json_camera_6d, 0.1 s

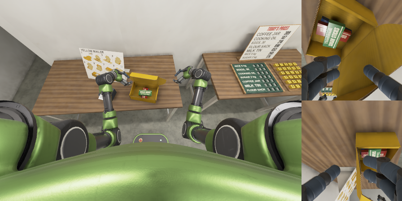R 207 -186 827, -57 16 81, -18 94 -30, 34, tips 0 -26 146, 12 25 146, -12 25 147. L -178 -168 818, 55 10 83, -27 -92 29, 34, tips 0 26 145, 12 -25 147, -12 -25 147. Base. Head 0 66. Camera 910, -1 -41 -91
{"right": {"position": [0.207, -0.186, 0.827], "rotation": [0.805, 0.315, 0.503, -0.176, 0.936, -0.304], "gripper": 0.034, "thumb": [0.000, -0.026, 0.146], "index": [0.012, 0.025, 0.146], "middle": [-0.012, 0.025, 0.147]}, "left": {"position": [-0.178, -0.168, 0.818], "rotation": [-0.791, 0.384, 0.476, -0.270, -0.918, 0.291], "gripper": 0.034, "thumb": [0.000, 0.026, 0.145], "index": [0.012, -0.025, 0.147], "middle": [-0.012, -0.025, 0.147]}, "base": [0.000, 0.000, 0.000], "head": [0.000, 1.152]}

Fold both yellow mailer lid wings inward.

{"right": {"position": [0.200, -0.187, 0.826], "rotation": [0.809, 0.313, 0.498, -0.175, 0.936, -0.304], "gripper": 0.034, "thumb": [0.000, -0.026, 0.146], "index": [0.012, 0.025, 0.146], "middle": [-0.012, 0.025, 0.146]}, "left": {"position": [-0.185, -0.168, 0.820], "rotation": [-0.787, 0.387, 0.481, -0.271, -0.917, 0.294], "gripper": 0.035, "thumb": [0.000, 0.026, 0.146], "index": [0.012, -0.025, 0.147], "middle": [-0.012, -0.025, 0.147]}, "base": [0.004, 0.048, -0.052], "head": [0.000, 1.151]}
